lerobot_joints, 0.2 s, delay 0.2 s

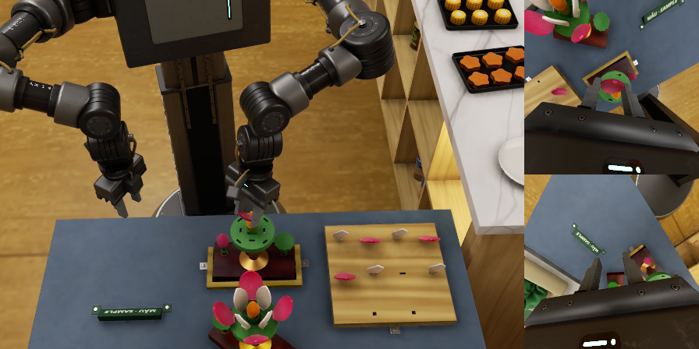R joints 107 33 -116 121 -68 4 129, 452 -233 265, 0 1 -100, -72 69 1, 38. L joints 97 8 -104 91 -65 1 -63, 543 11 257, 11 -18 -98, -84 -54 1, 37. Torso joints 868. Base. Camera 1326 -139 1382, -61 14 -78, 25 97 -2
{"right_j1.pos": 107.0, "right_j2.pos": 33.4, "right_j3.pos": -116.2, "right_j4.pos": 120.7, "right_j5.pos": -68.3, "right_j6.pos": 4.0, "right_j7.pos": 128.7, "right_grip.pos": 34, "left_j1.pos": 96.9, "left_j2.pos": 8.0, "left_j3.pos": -104.4, "left_j4.pos": 91.5, "left_j5.pos": -65.2, "left_j6.pos": 1.3, "left_j7.pos": -62.8, "left_grip.pos": 34, "t1.pos": 867.5, "forward.pos": 0.0, "left.pos": 0.0, "turn_left.pos": 0.0}

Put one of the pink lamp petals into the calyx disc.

{"right_j1.pos": 106.9, "right_j2.pos": 33.4, "right_j3.pos": -116.2, "right_j4.pos": 120.7, "right_j5.pos": -68.3, "right_j6.pos": 3.9, "right_j7.pos": 128.8, "right_grip.pos": 34, "left_j1.pos": 92.3, "left_j2.pos": 3.0, "left_j3.pos": -107.6, "left_j4.pos": 87.7, "left_j5.pos": -60.7, "left_j6.pos": -2.1, "left_j7.pos": -66.0, "left_grip.pos": 29, "t1.pos": 868.3, "forward.pos": -0.1, "left.pos": 0.0, "turn_left.pos": 0.0}
